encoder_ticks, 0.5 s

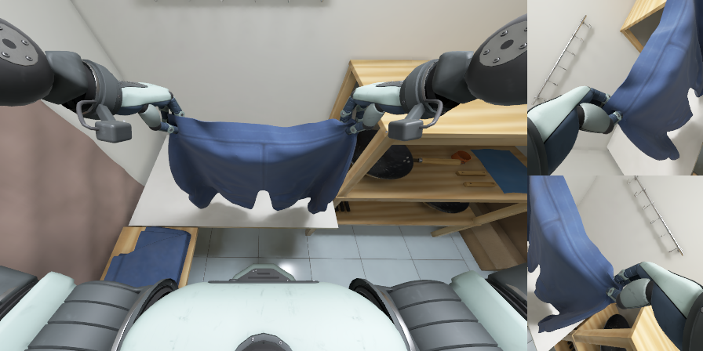R joints 156 53 82 127 77 -25 -29, 378 -168 537, 7 2 -100, 93 37 7, 0, tips 15 42 101, 20 53 107, 5 50 106, -10 43 103. L joints 158 55 81 127 76 -26 -30, 375 173 538, 7 -2 -100, -92 39 -7, 0, tips 14 -44 99, 20 -51 105, 5 -48 105, -10 -43 102. Torso joints 797. Base. Head 0 57. Camera 123 0 776, 54 0 -84, 0 -100 0
3828,2656,2979,3496,2924,1766,1718,0,15,42,101,20,53,107,5,50,106,-10,43,103,3842,2668,2965,3498,2916,1756,1701,0,14,-44,99,20,-51,105,5,-48,105,-10,-43,102,797,0,0,2048,2048,2700

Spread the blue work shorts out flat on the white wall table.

3905,2668,3022,3529,2955,1625,1739,0,19,71,80,17,25,92,4,36,98,-10,43,103,3922,2679,3006,3534,2952,1618,1722,0,18,-68,82,16,-25,92,4,-36,98,-10,-43,102,797,0,0,2048,2049,2700
